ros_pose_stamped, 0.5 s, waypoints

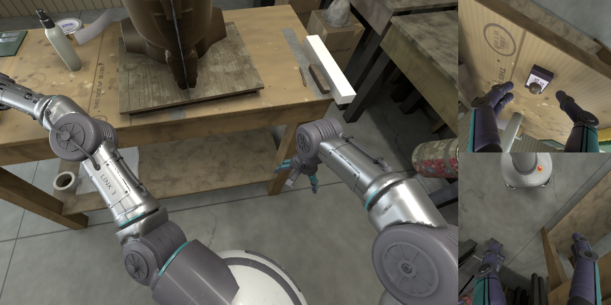R 323 45 16, 0 0 -100, 0 100 0, 83, tips 0 -50 96, 8 49 97, -8 49 97. L 122 652 52, 38 22 -90, -87 43 -26, 50, tips 0 31 96, 8 -30 97, -8 -30 97. Camera 37 39 522, 43 30 -85, 57 -82 0
right_pose: {position: {x: 0.3225, y: 0.0447, z: 0.0158}, orientation: {x: -0.001, y: 1.000, z: 0.000, w: 0.001}}
right_gripper: {position: 0.0832}
right_thumb: {thumb_x: 0.0000, thumb_y: -0.0498, thumb_z: 0.0961}
right_index: {index_x: 0.0076, index_y: 0.0490, index_z: 0.0969}
right_middle: {middle_x: -0.0076, middle_y: 0.0490, middle_z: 0.0969}
left_pose: {position: {x: 0.1221, y: 0.6518, z: 0.0517}, orientation: {x: -0.536, y: 0.813, z: -0.012, w: 0.226}}
left_gripper: {position: 0.0502}
left_thumb: {thumb_x: 0.0000, thumb_y: 0.0313, thumb_z: 0.0960}
left_index: {index_x: 0.0076, index_y: -0.0300, index_z: 0.0968}
left_middle: {middle_x: -0.0076, middle_y: -0.0304, middle_z: 0.0968}

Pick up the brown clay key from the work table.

right_pose: {position: {x: 0.3227, y: 0.0448, z: 0.0161}, orientation: {x: -0.001, y: 1.000, z: 0.000, w: 0.001}}
left_pose: {position: {x: 0.1208, y: 0.6492, z: 0.0438}, orientation: {x: -0.407, y: 0.894, z: 0.075, w: 0.173}}
left_gripper: {position: 0.0514}
left_thumb: {thumb_x: 0.0000, thumb_y: 0.0320, thumb_z: 0.0960}
left_index: {index_x: 0.0076, index_y: -0.0308, index_z: 0.0968}
left_middle: {middle_x: -0.0076, middle_y: -0.0303, middle_z: 0.0967}
